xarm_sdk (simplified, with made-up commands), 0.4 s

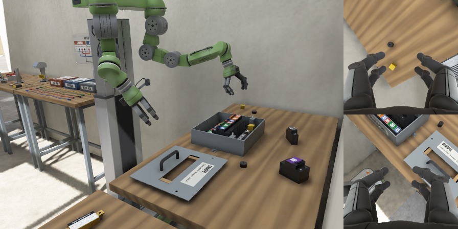R 454 -335 152, 38 42 -82, 75 -67 0, 51, tips 19 -34 147, 18 34 147, -18 34 147, -18 -34 147. L 569 310 139, 38 6 -92, -59 -75 -29, 69, tips 18 43 147, 18 -42 147, -18 -42 147, -18 42 147. Base. Camera 1090 -1061 485, -56 76 -32, 81 58 -4
right.set_servo_cartesian([453.8, -335.3, 152.3, 179.9, -34.5, 48.3])
right.set_gripper_position(346)
right.move_thumb(18.6, -33.8, 146.6)
right.move_index(18.4, 33.6, 146.9)
right.move_middle(-18.4, 33.5, 146.9)
right.move_ring(-18.4, -33.8, 146.6)
left.set_servo_cartesian([568.6, 310.3, 139.3, -162.5, -14.5, -42.4])
left.set_gripper_position(463)
left.move_thumb(18.2, 42.6, 146.7)
left.move_index(18.4, -42.1, 146.5)
left.move_middle(-18.4, -42.5, 146.8)
left.move_ring(-18.4, 41.9, 146.5)
base.move(0.0, 0.0, 0.0)

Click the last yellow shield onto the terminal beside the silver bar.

right.set_servo_cartesian([453.8, -335.4, 152.2, 180.0, -34.5, 48.3])
right.set_gripper_position(347)
right.move_thumb(18.5, -33.9, 146.6)
right.move_index(18.4, 33.7, 146.8)
right.move_middle(-18.4, 33.9, 147.2)
right.move_ring(-18.4, -34.2, 146.6)
left.set_servo_cartesian([581.8, 370.9, 124.2, -167.9, -29.6, -15.0])
left.set_gripper_position(466)
left.move_thumb(18.2, 42.8, 146.7)
left.move_index(18.4, -42.4, 146.5)
left.move_middle(-18.4, -42.1, 146.7)
left.move_ring(-18.4, 42.3, 146.5)
